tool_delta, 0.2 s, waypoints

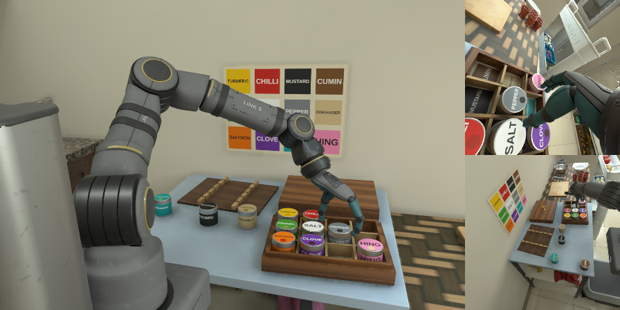R 213 385 706, 0 100 -1, 72 0 -69, 68, tips 13 -2 105, 18 79 106, 3 79 105. Base. Camera 478, -1 30 95, 100 3 0

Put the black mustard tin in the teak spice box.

R488439500500499476501t500500500i500501500m500500500 B500500500
